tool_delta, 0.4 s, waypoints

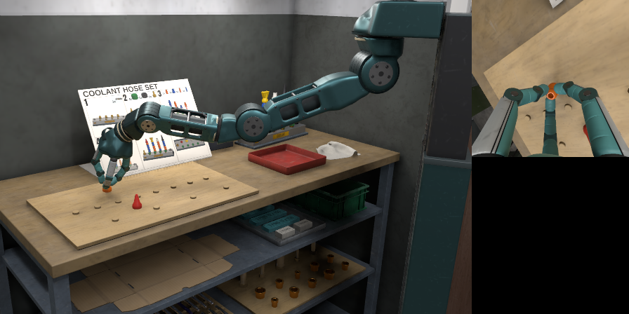R -351 490 1276, -31 95 10, 90 33 -29, 13, tips 0 -12 151, 14 8 152, -14 8 152. Base. Camera 548, 1 31 95, 100 -2 0

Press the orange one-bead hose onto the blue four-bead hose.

R505498489500500501487t500518489i477487485m525486484 B500500500
